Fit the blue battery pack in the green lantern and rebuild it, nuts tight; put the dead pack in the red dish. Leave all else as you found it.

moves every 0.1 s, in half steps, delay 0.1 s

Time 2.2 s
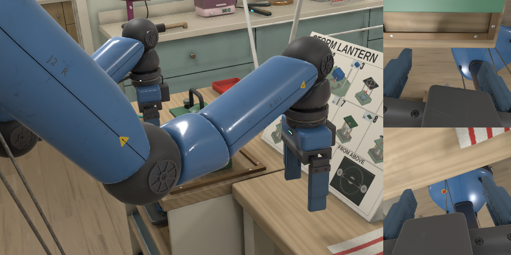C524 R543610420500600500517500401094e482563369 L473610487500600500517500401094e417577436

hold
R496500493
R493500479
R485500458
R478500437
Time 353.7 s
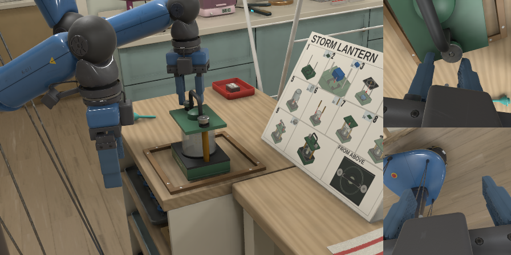C524 R462597428501600500510499400094e390564457 L495602518500600501400500500035e422558547

L492500498500394500500
L495500496499394498500
L500500493499392498500
L503500491499400498479
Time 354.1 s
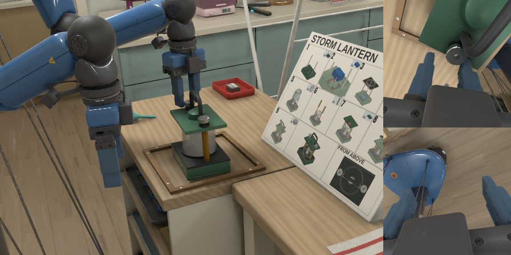C524 R461597429501600499510499400094e390564457 L492602518499600501431500428035e421558547

L506500491499440498500
L507500495499484498500
L506500501500518500500
L506500505502540499500
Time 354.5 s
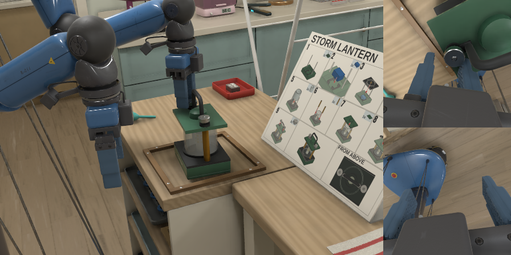C524 R462597428501600500510500400094e390564457 L493602516500600500459500409025e421558547

L506500505499552498500
L507498503499554498500
L507498500499554498500
L509498499499556498500
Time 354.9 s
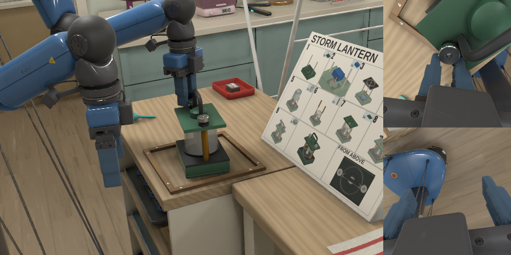C524 R462597429501600499510499400094e391564457 L493602518499600500432500426019e421558547

L507500496500556500500
L505500494500552500500
L504500492499534498500
L502502492
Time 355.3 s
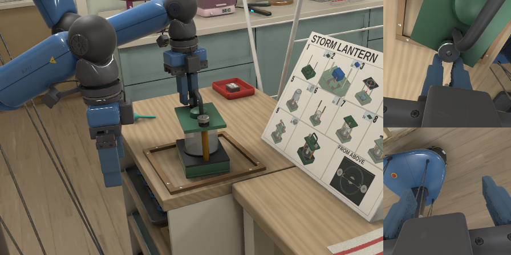C524 R462597429501600499510499400094e391564457 L494602519500600501408500461015e421558548

hold
L501500497500500500500
hold
hold
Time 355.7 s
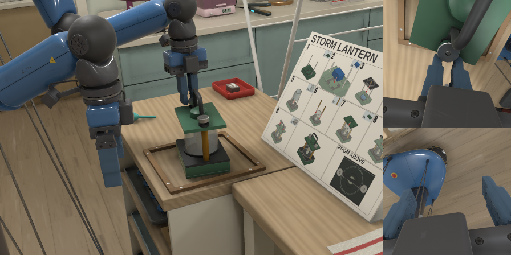C524 R462597429501600499510499400094e390564457 L494602519500600501408500462015e421558548

hold
hold
L499500498500500500500
hold
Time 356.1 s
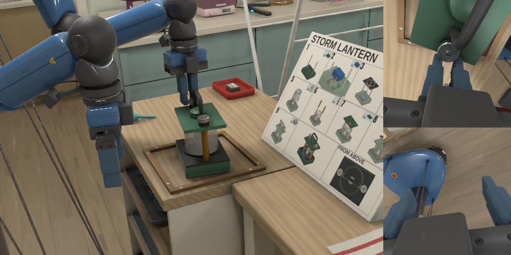C524 R462597429501600499510499400094e390564457 L494602519500600501408500461015e421558548

L501498497
hold
L501496494499502498521
hold
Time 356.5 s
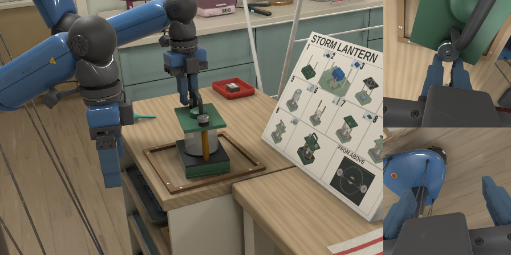C524 R462597429501600499510499400094e391564457 L494602519500600502408501461015e421558548

hold
hold
hold
L501498497
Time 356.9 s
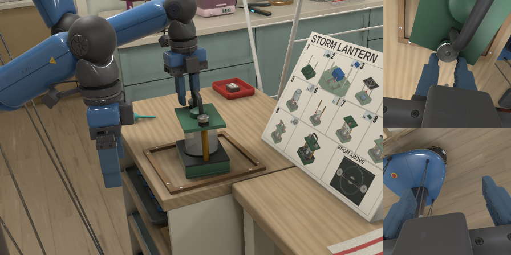C524 R462597428501600500510499400094e390564457 L494602519500600501408501461036e421558548

hold
L502500496
L508498487498500501500
L512498482
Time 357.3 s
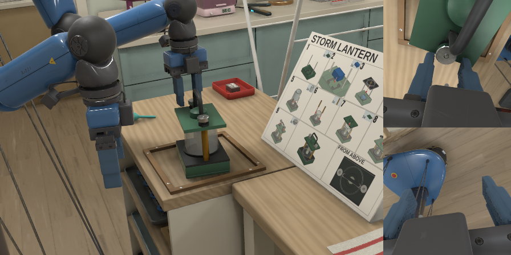C524 R462597428501600500510499400094e390564457 L495602517500600501408500461036e422558547

L513500479497500499500
L507500486
L503498493
hold
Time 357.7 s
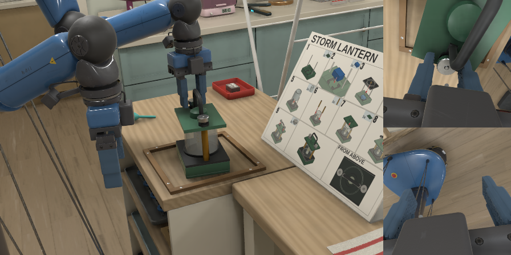C524 R462597428501600500510499400094e391564457 L497602515500600500408500461036e424557546

hold
L498500501500500500477
L499500503
hold
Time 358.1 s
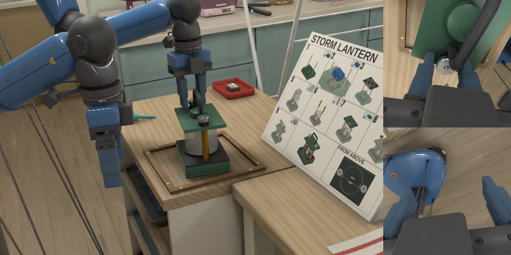C524 R462597428501600500510499400094e391564457 L496602515500600500408500461036e424557546

hold
L500500500500504500500
L500500500500520500500
L500500500500536500500
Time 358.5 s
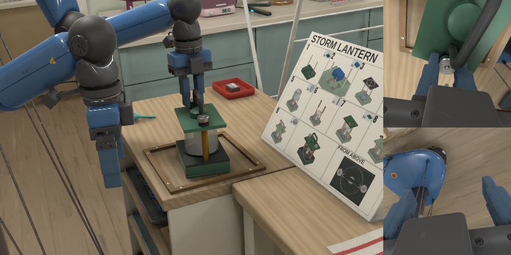C524 R462597428501600500510499400094e391564457 L496602515500600500407500464024e424557546

L500500500500542500500
L500500500500540500500
L500500500500526500500
L500500500500512500514
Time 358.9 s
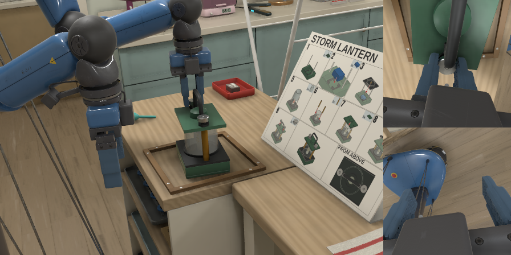C524 R462597428501600500510499400094e391564457 L497602515500600499400500492024e424557546

hold
hold
hold
hold
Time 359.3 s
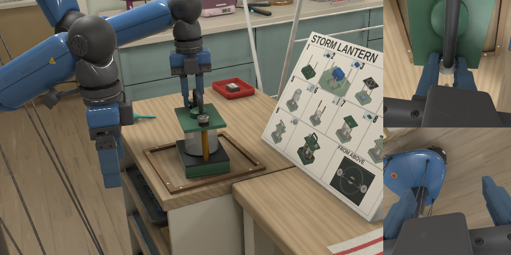C524 R462597428501600500510499400094e390564457 L497602515500600499400500494035e424557546

hold
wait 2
L500496500
L500490500
L500480500
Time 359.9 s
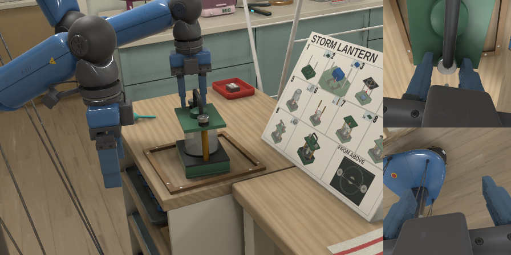C524 R462597428501600500510499400094e391564457 L497601515500600499400500494038e424557546

L497472502
L485462520500498500500
L466460542502496499522
L451474563499494496500
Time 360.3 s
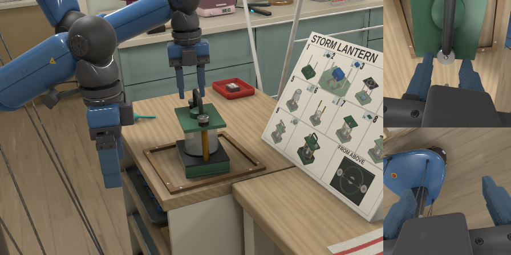C524 R462597428501600500510500400094e391564457 L494594518500600500400500493038e422558548

L438492576497492492500
L433498582497492492500
L434500584499492496500
L438500579502492496500
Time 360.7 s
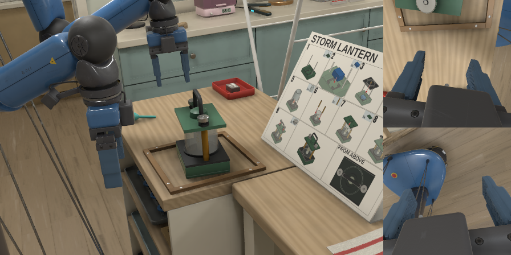C524 R462597429501600500510499400094e391564457 L481592535506600498401506487060e404563556

L445500572502492496500
L460502551502494499500
L474502532
L487500516501498502500
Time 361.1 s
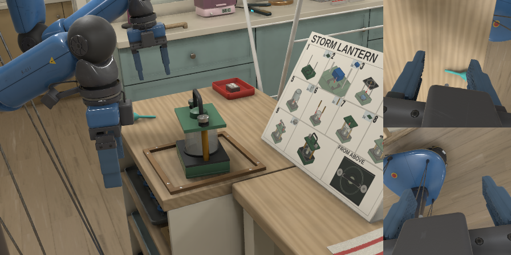C524 R462597428501600500510499400094e391564457 L470592548508600499402508483060e392564560

hold
hold
hold
hold
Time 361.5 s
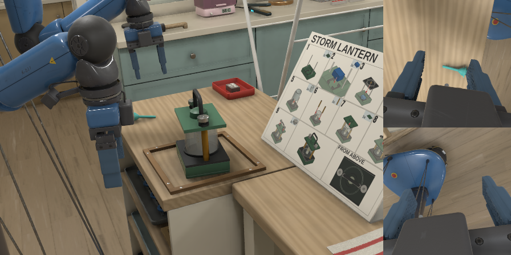C524 R462597428501600500510499400094e391564457 L469592549508600499402507482060e392564560

L500500500
hold
hold
hold
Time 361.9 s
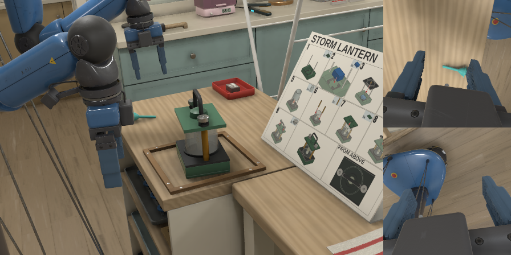C524 R462597428501600500510499400094e391564457 L469592549508600499402507482060e392564560

hold
hold
hold
hold
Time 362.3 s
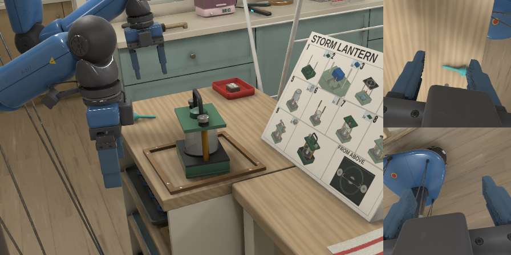C524 R462597428501600500510499400094e391564457 L470592549508600499402507482060e392564560

done
